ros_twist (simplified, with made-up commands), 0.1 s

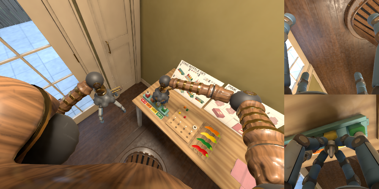R 605 10 108, 0 0 -100, -100 5 0, 31, tips 0 -25 180, 24 0 180, 0 25 179, -26 0 180. L 365 341 268, -1 0 -100, 0 -100 0, 195, tips 0 110 179, 110 0 179, 0 -110 179, -110 0 179. Base. Camera 104 23 934, 53 16 -83, 29 -96 0

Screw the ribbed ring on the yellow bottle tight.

right_twist: {linear: {x: -0.002, y: 0.000, z: 0.003}, angular: {x: 0.00, y: -0.03, z: -1.50}}
right_gripper: {position: 0.015}
right_thumb: {thumb_x: 0.000, thumb_y: 0.040, thumb_z: -0.017}
right_index: {index_x: -0.047, index_y: -0.001, index_z: -0.024}
right_middle: {middle_x: 0.000, middle_y: -0.052, middle_z: -0.026}
right_ring: {ring_x: 0.060, ring_y: 0.001, ring_z: -0.027}
left_twist: {linear: {x: 0.000, y: 0.000, z: 0.000}, angular: {x: 0.00, y: 0.00, z: 0.00}}
left_gripper: {position: 0.195}
left_thumb: {thumb_x: 0.000, thumb_y: 0.000, thumb_z: 0.000}
left_index: {index_x: 0.000, index_y: 0.000, index_z: 0.000}
left_middle: {middle_x: 0.000, middle_y: 0.000, middle_z: 0.000}
left_ring: {ring_x: 0.000, ring_y: 0.000, ring_z: 0.000}
cmd_vel: {linear: {x: 0.000, y: 0.000}, angular: {z: 0.00}}
